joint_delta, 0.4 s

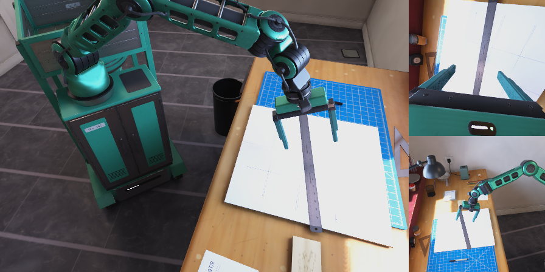R joints -27 49 29 70 28 35 -123, 913 476 102, 31 26 -91, -54 -74 -40, 128. Camera 1240 -35 714, -60 29 -74, 46 89 -2

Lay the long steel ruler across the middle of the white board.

R580398555717430267567500
